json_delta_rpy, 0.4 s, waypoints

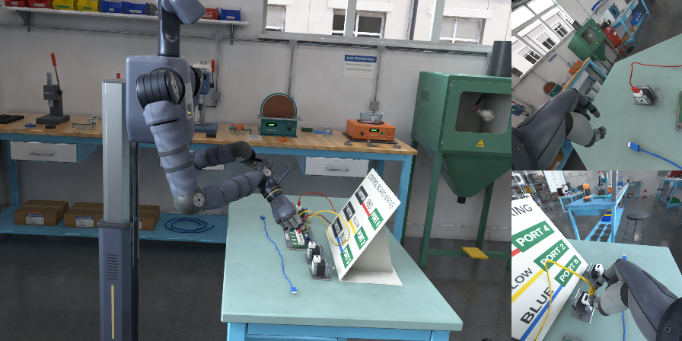R 529 -87 109, 66 7 -75, 9 -100 -2, 4, tips 15 33 124, 15 59 126, 7 45 64, -10 43 56, -22 41 51. L 387 285 153, 12 32 -94, -58 -74 -33, 10, tips 15 -29 124, 15 -64 125, 6 -44 74, -10 -40 66, -21 -39 59. Base. Camera 416 -1629 679, -4 97 -24, 100 5 6

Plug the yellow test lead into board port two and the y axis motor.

{"right": {"position": {"x": -5.9, "y": -0.7, "z": -3.2}, "grip": 0.00, "thumb": {"thumb_x": 0.7, "thumb_y": 8.4, "thumb_z": -2.2}, "index": {"index_x": 1.0, "index_y": -9.6, "index_z": -2.9}, "middle": {"middle_x": 0.0, "middle_y": 0.0, "middle_z": 0.2}, "ring": {"ring_x": 0.0, "ring_y": 0.4, "ring_z": -0.5}, "little": {"little_x": 0.4, "little_y": 0.0, "little_z": 0.0}}, "left": {"position": {"x": -4.8, "y": 6.3, "z": -0.4}, "rotation": {"roll": 2.1, "pitch": 2.7, "yaw": -2.4}, "thumb": {"thumb_x": 0.2, "thumb_y": -0.1, "thumb_z": 0.0}, "index": {"index_x": -0.3, "index_y": -0.3, "index_z": 0.5}, "middle": {"middle_x": -0.1, "middle_y": -0.1, "middle_z": 0.2}, "ring": {"ring_x": 0.0, "ring_y": 0.0, "ring_z": 0.1}, "little": {"little_x": 0.5, "little_y": 0.6, "little_z": -0.8}}}
